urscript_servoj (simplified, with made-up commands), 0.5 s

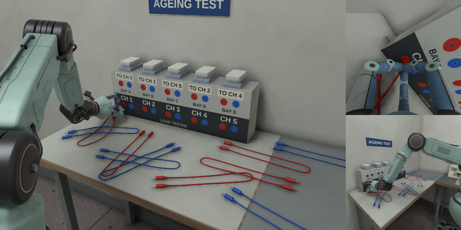R joints -43 56 87 46 -54 34, 593 421 53, 94 13 -31, 27 -84 47, 0, tips 0 -9 133, 5 3 131, -8 6 134. Torso joints 218. Base. Camera -153 -468 546, 71 56 -43, 61 -79 -3
servoj([-0.7544, 0.9844, 1.5227, 0.7985, -0.9423, 0.5864])
rq_move(254)
set_thumb([0.000, -0.009, 0.133])
set_index([0.005, 0.003, 0.131])
set_middle([-0.008, 0.006, 0.134])
set_torso([0.218])
set_base([0.000, 0.000, 0.0000])

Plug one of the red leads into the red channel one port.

servoj([-0.7346, 1.0115, 1.4479, 0.7987, -0.9069, 0.5570])
rq_move(239)
set_thumb([0.000, 0.007, 0.120])
set_index([-0.013, -0.007, 0.114])
set_middle([0.013, -0.008, 0.113])
set_base([0.000, 0.000, 0.0003])
